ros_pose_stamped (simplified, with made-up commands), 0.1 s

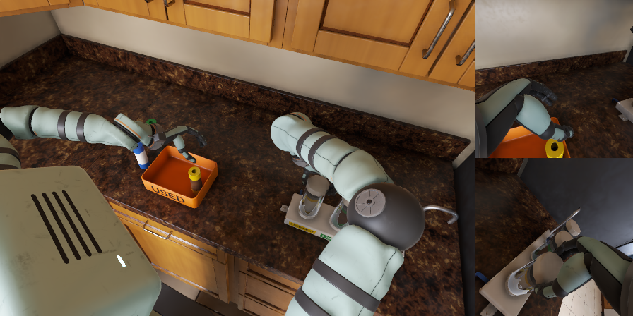R 544 -212 170, -1 1 -100, 12 -99 -1, 51, tips 13 7 104, 18 71 105, 3 71 105. L 488 122 190, 10 -66 -74, -99 -15 0, 52, tips 12 -7 104, 18 -72 105, 3 -71 105. Base. Camera 78 -210 777, 57 29 -77, 46 -89 1
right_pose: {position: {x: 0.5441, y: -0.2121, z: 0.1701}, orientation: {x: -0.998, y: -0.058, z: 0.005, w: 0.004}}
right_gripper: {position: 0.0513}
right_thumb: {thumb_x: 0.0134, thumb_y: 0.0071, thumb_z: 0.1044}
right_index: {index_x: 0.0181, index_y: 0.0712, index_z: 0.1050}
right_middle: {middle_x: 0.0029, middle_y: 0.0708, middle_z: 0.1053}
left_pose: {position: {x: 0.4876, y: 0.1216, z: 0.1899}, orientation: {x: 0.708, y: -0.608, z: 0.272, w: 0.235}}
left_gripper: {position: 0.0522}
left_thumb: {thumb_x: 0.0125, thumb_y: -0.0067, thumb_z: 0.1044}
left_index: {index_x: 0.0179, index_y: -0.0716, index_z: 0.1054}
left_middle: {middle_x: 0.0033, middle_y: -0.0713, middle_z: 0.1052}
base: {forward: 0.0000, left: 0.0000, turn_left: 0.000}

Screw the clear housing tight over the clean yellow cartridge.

right_pose: {position: {x: 0.5447, y: -0.2114, z: 0.1722}, orientation: {x: -0.999, y: 0.054, z: 0.001, w: 0.001}}
right_gripper: {position: 0.0361}
right_thumb: {thumb_x: 0.0142, thumb_y: 0.0199, thumb_z: 0.1034}
right_index: {index_x: 0.0172, index_y: 0.0611, index_z: 0.1044}
right_middle: {middle_x: 0.0032, middle_y: 0.0650, middle_z: 0.1041}
left_pose: {position: {x: 0.4876, y: 0.1223, z: 0.1905}, orientation: {x: 0.708, y: -0.608, z: 0.272, w: 0.235}}
left_gripper: {position: 0.0528}
left_thumb: {thumb_x: 0.0126, thumb_y: -0.0059, thumb_z: 0.1047}
left_index: {index_x: 0.0179, index_y: -0.0724, index_z: 0.1054}
left_middle: {middle_x: 0.0033, middle_y: -0.0721, middle_z: 0.1053}
base: {forward: 0.0002, left: -0.0002, turn_left: 0.000}
